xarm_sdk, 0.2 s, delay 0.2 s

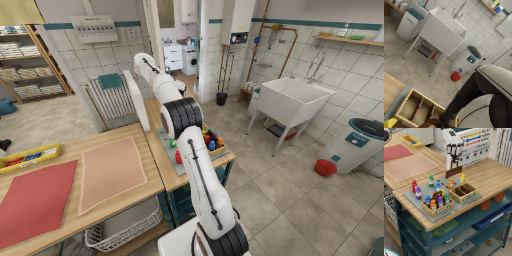R 709 -150 232, -5 -8 -100, -7 -99 8, 0, tips 21 52 176, 24 73 178, 9 63 90, -14 60 80, -31 59 73. Base. Camera 17 117 670, 67 -35 -65, -46 -89 0
arm.set_servo_cartesian([709.5, -149.7, 232.5, 175.3, 2.6, -4.5])
arm.set_gripper_position(0)
arm.move_thumb(21.1, 51.9, 176.1)
arm.move_index(23.5, 73.4, 178.0)
arm.move_middle(8.8, 63.0, 90.5)
arm.move_ring(-14.4, 59.8, 80.2)
arm.move_little(-31.1, 59.4, 72.7)
base.move(0.0, 0.0, 0.0)

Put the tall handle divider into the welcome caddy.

arm.set_servo_cartesian([709.4, -245.0, 199.5, 175.1, 3.8, -4.6])
arm.set_gripper_position(1)
arm.move_thumb(22.3, 65.1, 172.0)
arm.move_index(26.2, 59.4, 171.9)
arm.move_middle(8.8, 64.3, 89.0)
arm.move_ring(-14.9, 60.4, 80.0)
arm.move_little(-30.4, 59.0, 72.7)
